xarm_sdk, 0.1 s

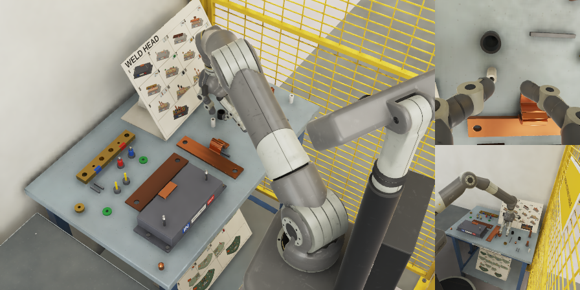R 521 -458 74, -9 1 -100, -98 15 9, 30, tips 0 -28 176, 30 124 157, 0 25 178, -30 124 157. Camera -68 748 1446, 29 -59 -75, -90 -44 0
arm.set_servo_cartesian([520.9, -458.3, 73.7, 175.0, -0.3, -98.7])
arm.set_gripper_position(166)
arm.move_thumb(0.0, -27.5, 175.8)
arm.move_index(30.3, 124.5, 156.9)
arm.move_middle(0.0, 25.4, 177.9)
arm.move_ring(-30.3, 124.5, 156.9)

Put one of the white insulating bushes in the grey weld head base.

arm.set_servo_cartesian([524.2, -458.0, 66.5, 175.5, 0.0, -98.7])
arm.set_gripper_position(167)
arm.move_thumb(0.0, -28.0, 175.9)
arm.move_index(30.3, 124.5, 156.8)
arm.move_middle(0.0, 26.0, 178.0)
arm.move_ring(-30.3, 124.5, 156.8)
